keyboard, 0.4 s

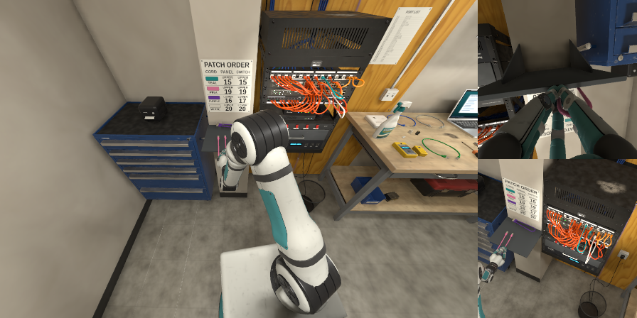R -72 638 654, -12 20 97, -52 -85 11, 4, tips 0 -8 151, 10 -2 152, 6 10 152, -5 10 152, -9 -1 151. Base. Camera 1622, 0 73 69, 100 0 0

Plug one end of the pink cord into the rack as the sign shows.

> z63 thumb 0 25 -26 index -36 12 -43 middle -23 -31 -43 ring 23 -31 -43 little 36 11 -42
